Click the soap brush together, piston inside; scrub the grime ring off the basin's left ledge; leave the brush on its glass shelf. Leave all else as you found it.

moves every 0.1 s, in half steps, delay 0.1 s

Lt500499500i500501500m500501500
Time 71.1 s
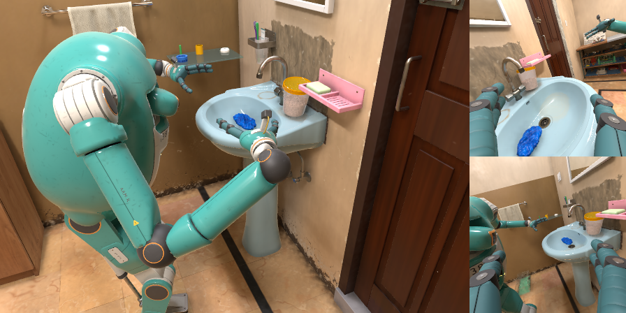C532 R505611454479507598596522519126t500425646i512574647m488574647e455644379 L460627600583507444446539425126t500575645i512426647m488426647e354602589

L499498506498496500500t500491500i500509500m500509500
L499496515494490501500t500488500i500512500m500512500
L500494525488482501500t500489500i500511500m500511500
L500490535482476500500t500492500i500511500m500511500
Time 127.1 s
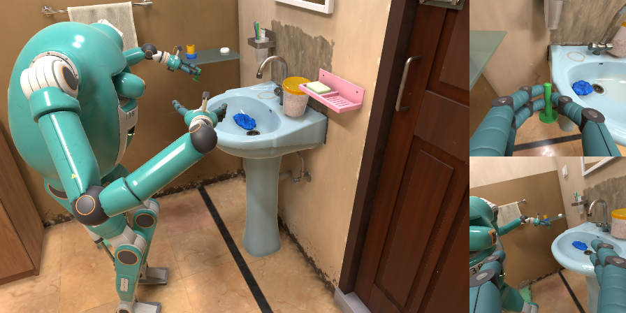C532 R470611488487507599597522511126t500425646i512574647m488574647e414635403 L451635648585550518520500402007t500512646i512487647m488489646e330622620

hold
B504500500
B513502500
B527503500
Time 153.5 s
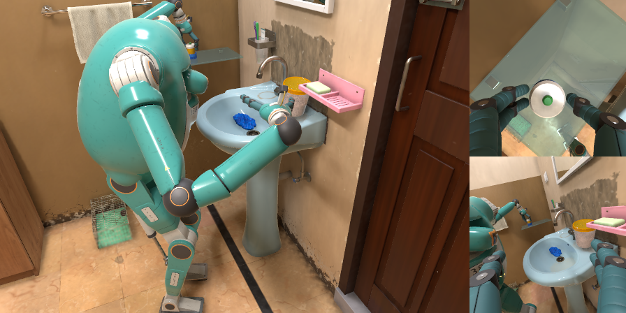C532 R521611493487507599597522511126t500425646i512574647m488574647e465635409 L440619701521593530585499447056t500537645i512464646m488464646e376591638

L495508497529516483500
L498508499527514485500t500496500i500504500m500504500
L498506499516510490500t500495500i500505500m500505500
hold
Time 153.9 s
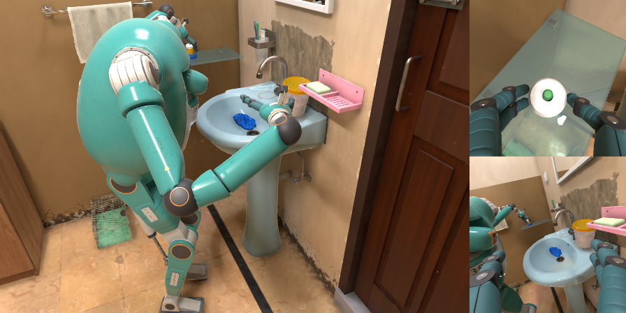C532 R521611493487507599597522511126t500425646i512574647m488574647e465635409 L439621701535582544578500437053t500536645i512465646m488465647e370602628

L500502500t500495500i500505500m500505500
Lt500495500i500505500m500505500
Lt500495500m500505500
Lt500495500i500505500m500505500
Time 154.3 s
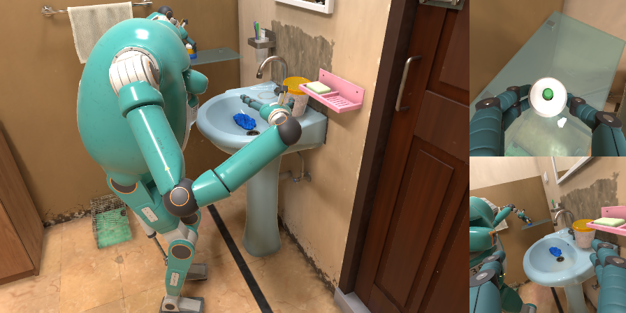C532 R521611493487507599597522511126t500425646i512574647m488574647e465635409 L439621701537582545577500436042t500530645i512471646m488471647e370604626

Lt500495500i500505500m500505500
Lt500501500m500500499
Lt500494498i500503499m500505498
Lt500482494i500512496m500514496
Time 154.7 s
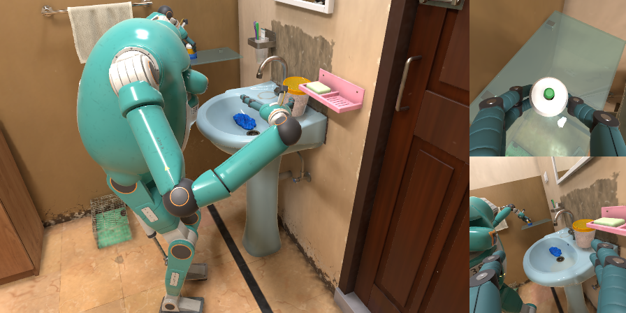C532 R521611493487507599597522511126t500425646i512574647m488574647e465635409 L439621701537582544577500436038t500528646i512474647m488473646e370604626

Lt500470488i500520493m500522493
Lt500469486i500523492m500526492
Lm500527491
hold
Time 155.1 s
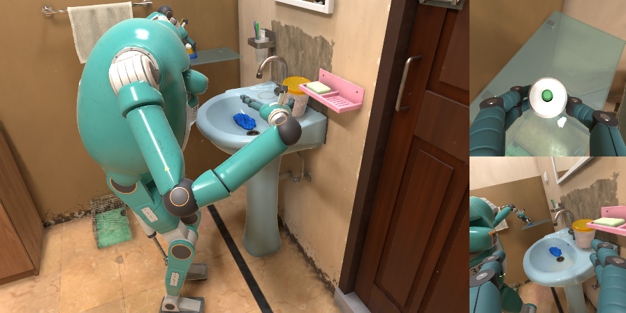C532 R521611493487507599597522511126t500425646i512574647m488574647e465635409 L439621701536582544577500436033t500524644i512475646m488472646e370603626

Li500523492
L500498502t500472488
L502488500
L510480491500504500500i500524491m500523492
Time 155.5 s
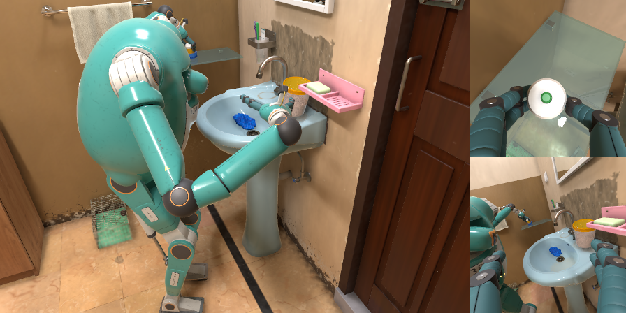C532 R521611493487507599597522511126t500425646i512574647m488574647e465635409 L439620701536582544577500436031t500524644i512475646m488476646e370603626

L533482465500516500500
L554490442500526500500
L565496429500530502500
L568500426500532502500
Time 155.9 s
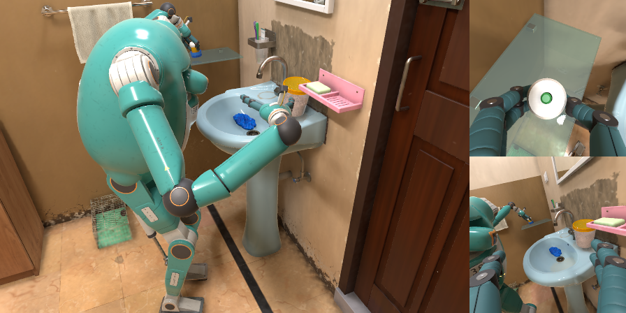C532 R521611493487507599597522511126t500425646i512574647m488574647e465635409 L449617690542582538566501425031t500524644i512476646m488476646e370602628

L569502428499534502500
L569502428498534500500
L569506428500532500500
L568508426500532500500
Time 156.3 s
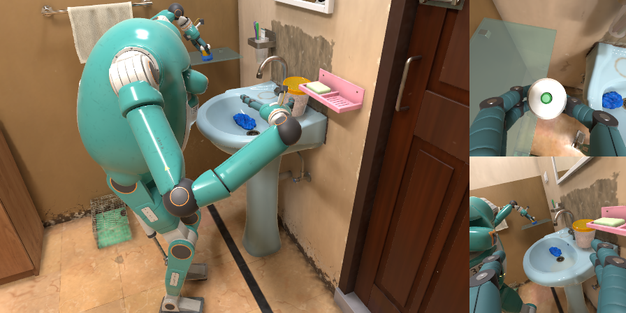C532 R521611493487507599597522511126t500425646i512574647m488574647e465635409 L462618676548583528548501412031t500524644i512476646m488476646e373603630

L569510428499534502500
L567514428499534502500
L567516428500532502500
L567518428500532502500
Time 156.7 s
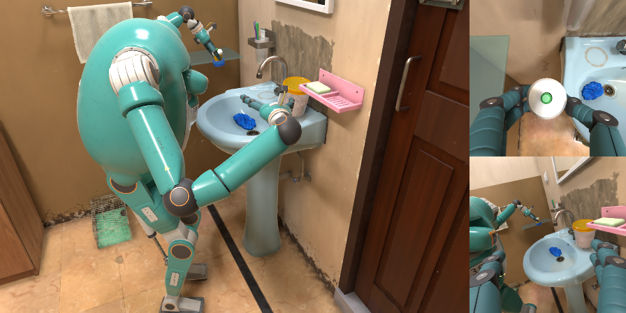C532 R521611493487507599597522511126t500425646i512574647m488574647e465635409 L479622658553584514522502403031t500524644i512476646m488476646e381603638

L569518428498534500500
L569520430498534500500
L567520430500532502500
L562518433500530502500
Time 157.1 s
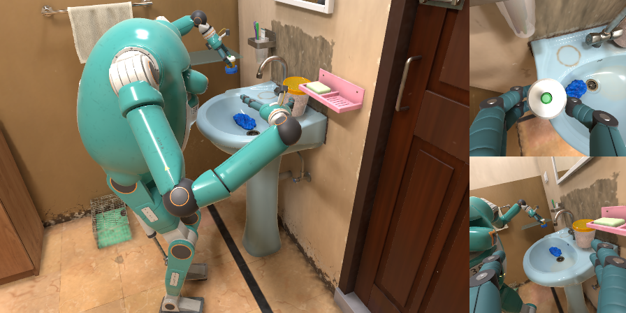C532 R521611493487507599597522511126t500425646i512574647m488574647e465635409 L494626642553585501498502400031t500524644i512476646m488476646e393603646

L549512447500524500500
L533508465498516500500
L515504484
L503500497500502500500
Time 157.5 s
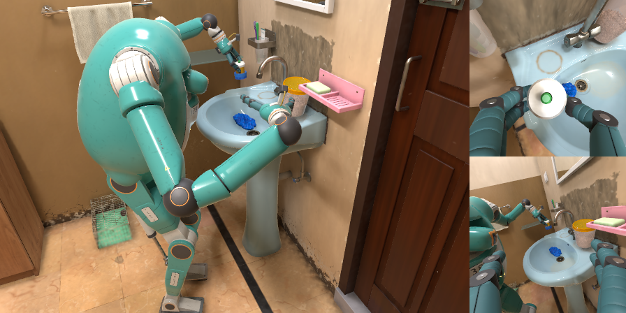C532 R521611493487507599597522511126t500425646i512574647m488574647e465635409 L501628634552585494485502401031t500524644i512476646m488476646e400602650

hold
hold
L502502500
L517512494
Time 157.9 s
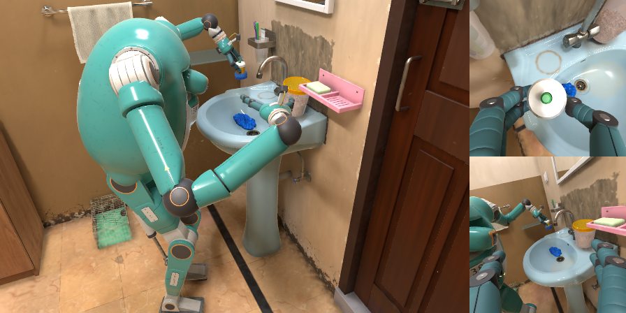C532 R521611493487507599597522511126t500425646i512574647m488574647e465635409 L502628634552585494485502401031t500524644i512476646m488476646e401602651

L536524487500500502500
L560538477501500506500
L579548468500500508500
L585554467500500508500
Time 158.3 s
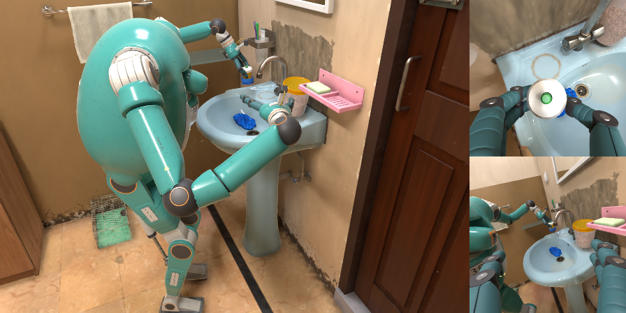C532 R521611493487507599597522511126t500425646i512574647m488574647e465635409 L511635631550587494485502401031t500524644i512476646m488476646e409601654

L583554467501500506500e605480518
L568550475501500504500e584490508
L549544482500500502500e560504500
L528536489
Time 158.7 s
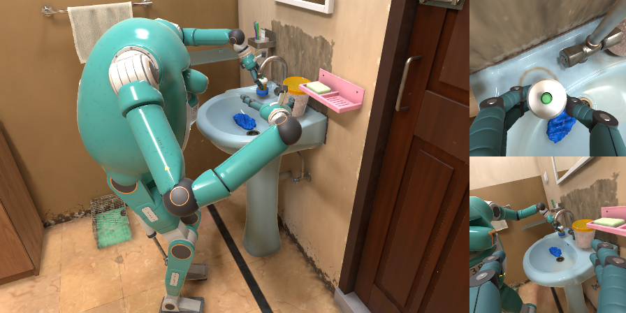C532 R521611493487507599597522511126t500425646i512574647m488574647e465635409 L528647625546589495485502401031t500524644i512476646m488476646e433598658

L519524493
L527512500
L537510507499502502500
L541510523
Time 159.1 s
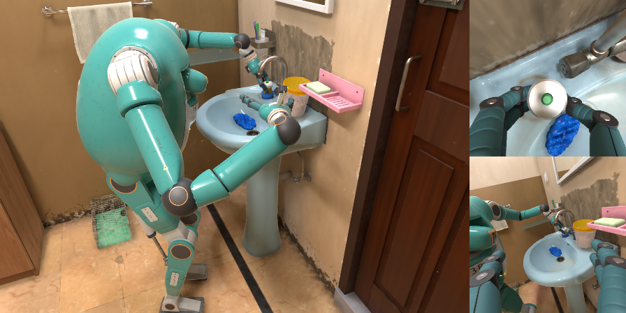C532 R521611493487507599597522511126t500425646i512574647m488574647e465635409 L534649624546589495485502401031t500524644i512476645m488476645e439600658

L534510537m500521494
L514510548
L492510551
L467512543
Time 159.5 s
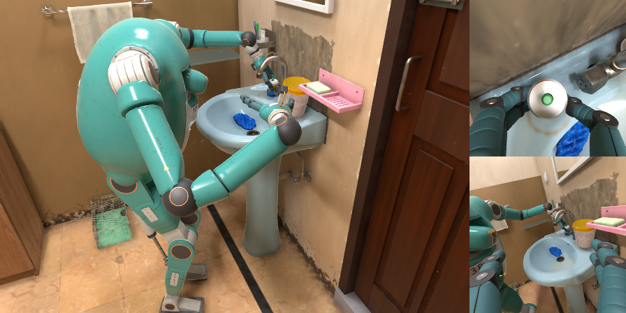C532 R521611493487507599597522511126t500425646i512574647m488574647e465635409 L538648631546589494484502401031t500524644i512477645m488477645e441599658

L452512530500498502500
L446512507
L443516487
L457518465
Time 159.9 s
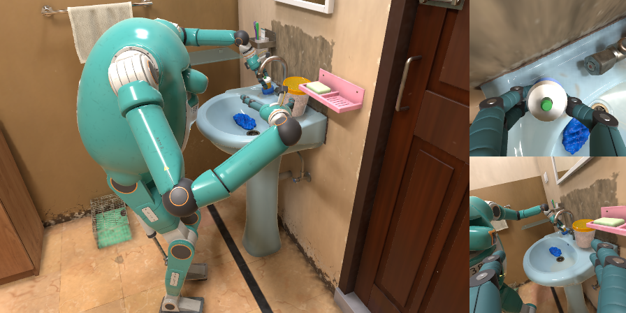C532 R521611493487507599597522511126t500425646i512574647m488574647e465635409 L530648635547588495485503401030t500524644i512476645m488477646e432597658

L476516452
L502514450497500503500e521502501
L523510457e541506498
L539508474e547510497
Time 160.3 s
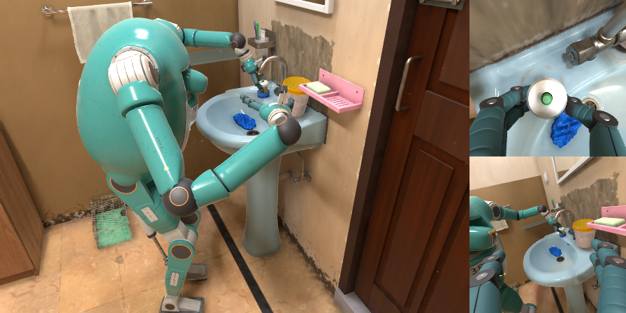C532 R521611493487507599597522511126t500425646i512574647m488574647e465635409 L528649627546589496485503401030t500524644i512476646m488477645e431597658

L546508493
L544508512
L538508528
L521508542
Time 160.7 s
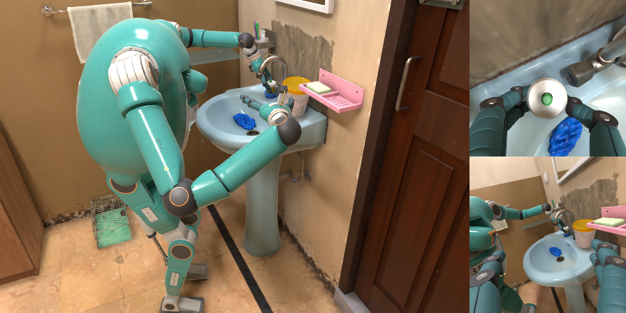C532 R521611493487507599597522511126t500425646i512574647m488574647e465635409 L537649627545589495485502401030t500524644i512476646m488477644e442598658

L502510551t500472488i500524490m500519495
L479510548
L460510537
L446512515
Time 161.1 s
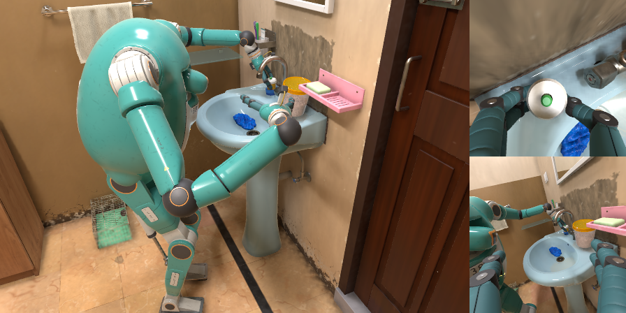C532 R521611493487507599597522511126t500425646i512574647m488574647e465635409 L536649635546589494485502401030t500524644i512476646m488477645e439597658

L445512493
L450518473
L469516456
L492514450
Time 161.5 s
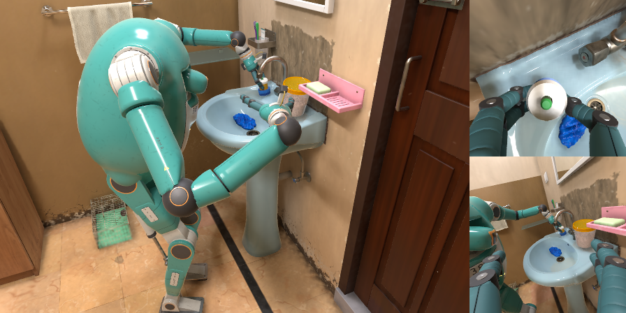C532 R521611493487507599597522511126t500425646i512574647m488574647e465635409 L526649631546588495485503401030t500524644i512476645m488477645e429596659

L515512451
L533510467
L544508485e547506497
L547508505
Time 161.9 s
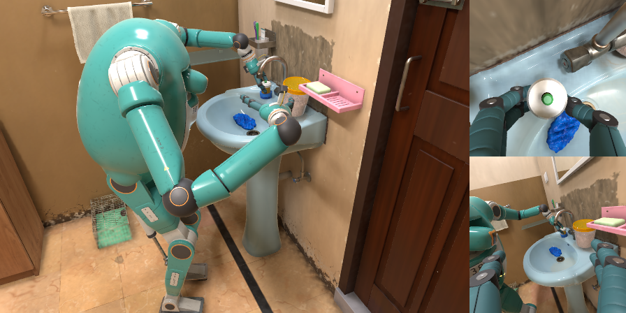C532 R521611493487507599597522511126t500425646i512574647m488574647e465635409 L531649624545589495485503401030t500524644i512476646m488477644e435597658

L543508523
L528508538
L510508549
L485510549
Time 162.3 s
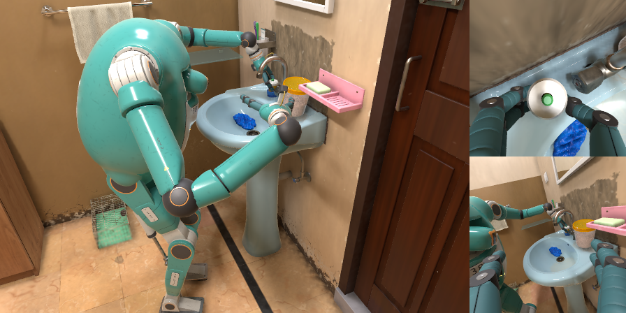C532 R521611493487507599597522511126t500425646i512574647m488574647e465635409 L539649630545589495485502401030t500524644i512476646m488478644e442597658

L467506541
L457488527
L453464509
L440448500
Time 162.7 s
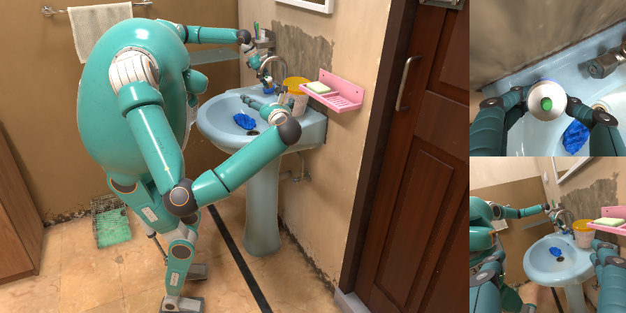C532 R521611493487507599597522511126t500425646i512574647m488574647e465635409 L532647636545589494485501401030t500524644i512476646m488477646e435594659

L425446496
L415450496
L410452495
L408454494
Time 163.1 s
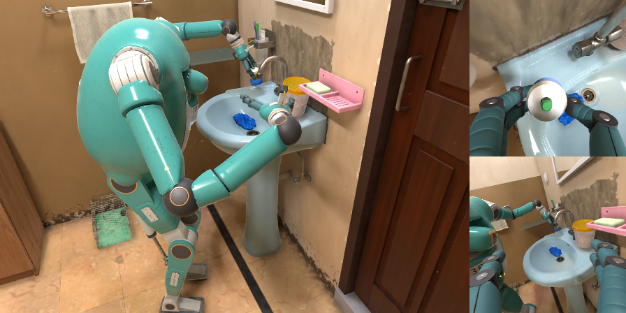C532 R521611493487507599597522511126t500425646i512574647m488574647e465635409 L516635635546589494485502401030t500524644i512476646m488477646e419592658

L414456494
L446472497
hold
hold
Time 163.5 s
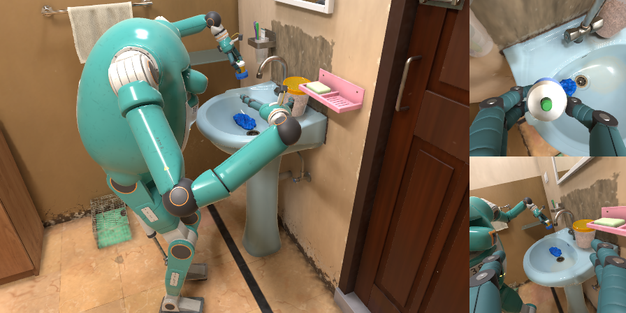C532 R521611493487507599597522511126t500425646i512574647m488574647e465635409 L501628634545589495485502401030t500524644i512476646m488477646e404595654

hold
hold
hold
L491496515499492502500
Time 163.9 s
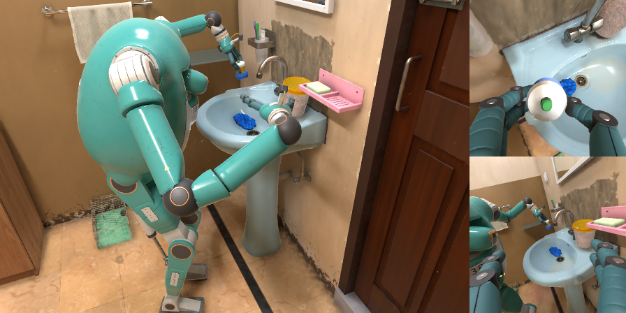C532 R521611493487507599597522511126t500425646i512574647m488574647e465635409 L501628634545589494484502401030t500524644i512476646m488477646e404595654

L483492533499484502500
L474488554497476505500
L467484568498468507500
L463482577498464507500
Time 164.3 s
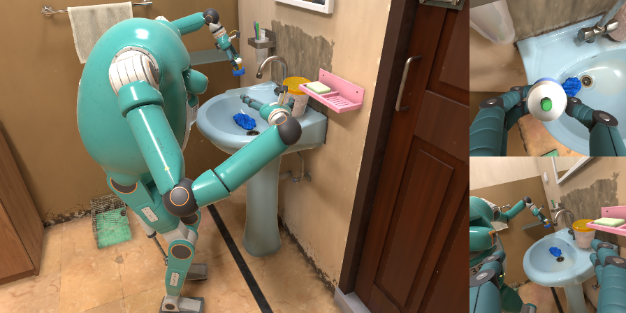C532 R521611493487507599597522511126t500425646i512574647m488574647e465635409 L497626643543590499498500400030t500524644i512476646m488477646e401595653

L463482577498464507500
L465484576498466507500
L465484576498466507500
L463484577498464509500
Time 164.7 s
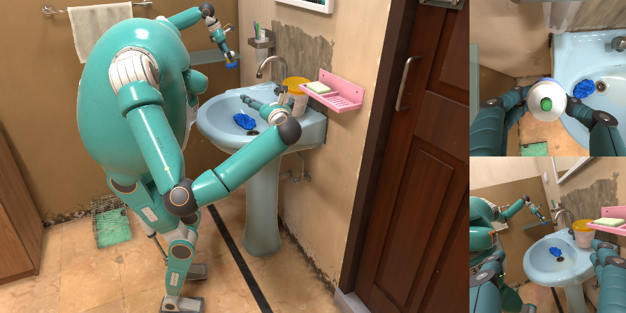C532 R521611493487507599597522511126t500425646i512574647m488574647e465635409 L489622660538592508524498403030t500524644i512476646m488477646e397594651

L463484577498464509500
L465486576499464506500
L466488578499466506500
L466492578498466507500
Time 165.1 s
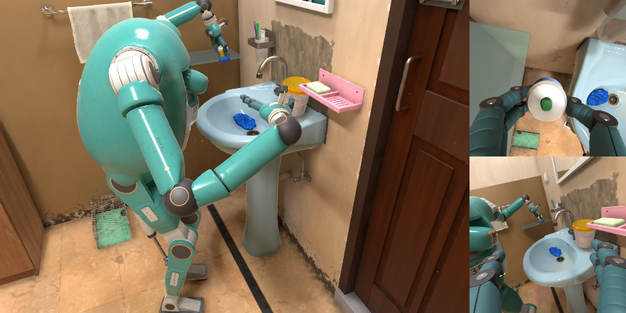C532 R521611493487507599597522511126t500425646i512574647m488574647e465635409 L481619677530594515550498413030t500524644i512476646m488477646e395591651

L466496578498464507500
L464498579498464509500
L465500576498466509500
L467502574499468506500e512480507
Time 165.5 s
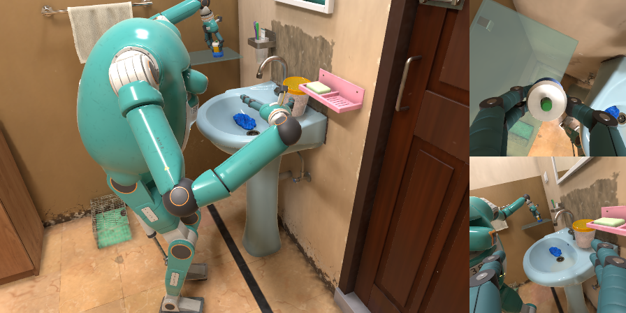C532 R521611493487507599597522511126t500425646i512574647m488574647e465635409 L473618694520596519570499429030t500524644i512476646m488477646e397588652

L471506565499470506500e512480507
L483514539501482504500
L495520514t500479492i500519493m500515496
L500516500500500500500t500493498i500507498m500505499
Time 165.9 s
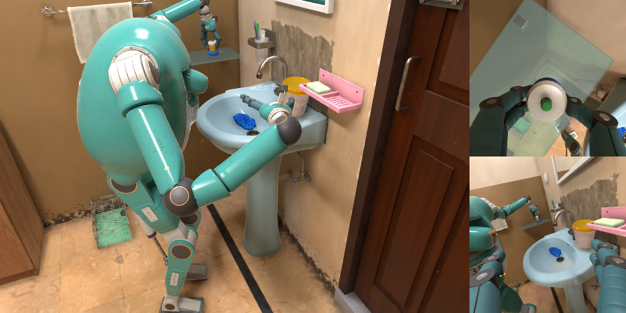C532 R521611493487507599597522511126t500425646i512574647m488574647e465635409 L468621705513597522582502442030t500524644i512476646m488477646e399585654

L501504498t500501500i500499500m500499500
Lt500502500i500498500m500498500
Lt500503500i500497500m500497500
Lt500503500i500496500m500496500
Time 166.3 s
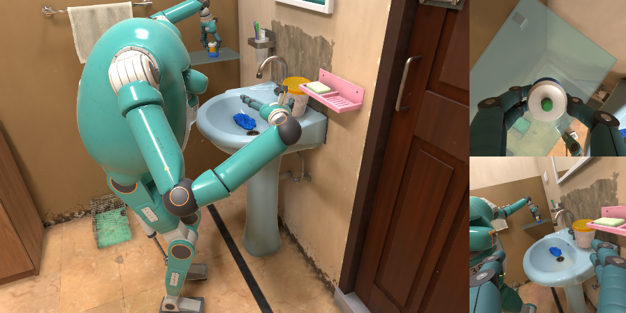C532 R521611493487507599597522511126t500425646i512574647m488574647e465635409 L468621705514597521581501442036t500527645i512473646m488474646e399585654

Lt500510500i500490500m500489500
Li500492500m500491500
Lt500507501i500494501
hold
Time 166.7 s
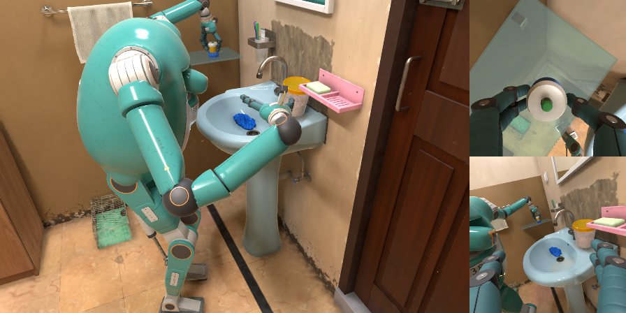C532 R521611493487507599597522511126t500425646i512574647m488574647e465635409 L468622705514597521581501442052t500535645i512465646m488466646e399585654

hold
hold
L498490499t500508500i500492500m500491500
L497476495t500510500i500491500m500490501
